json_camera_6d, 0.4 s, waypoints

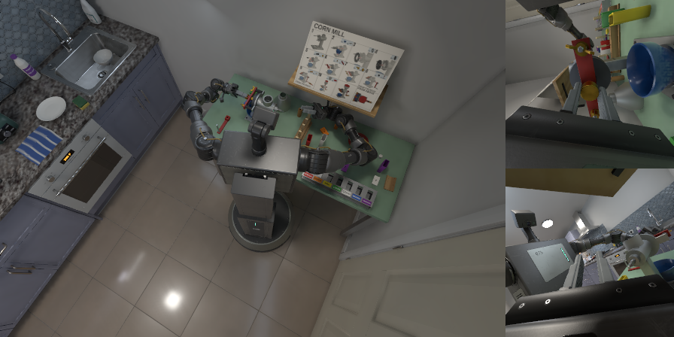R 290 -333 1470, -93 -4 -36, -23 -70 67, 24. L -39 -446 1616, 88 42 -22, 23 2 97, 30. Base. Camera 1489, -5 -38 -92
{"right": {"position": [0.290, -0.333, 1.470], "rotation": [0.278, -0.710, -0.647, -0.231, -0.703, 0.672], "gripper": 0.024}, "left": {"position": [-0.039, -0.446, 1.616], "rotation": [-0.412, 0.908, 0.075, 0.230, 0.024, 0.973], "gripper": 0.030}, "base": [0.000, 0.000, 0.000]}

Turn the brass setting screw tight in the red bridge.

{"right": {"position": [0.289, -0.333, 1.470], "rotation": [0.279, -0.710, -0.647, -0.232, -0.704, 0.672], "gripper": 0.024}, "left": {"position": [-0.041, -0.447, 1.616], "rotation": [-0.400, 0.907, 0.132, 0.248, -0.032, 0.968], "gripper": 0.041}, "base": [0.000, 0.000, 0.000]}
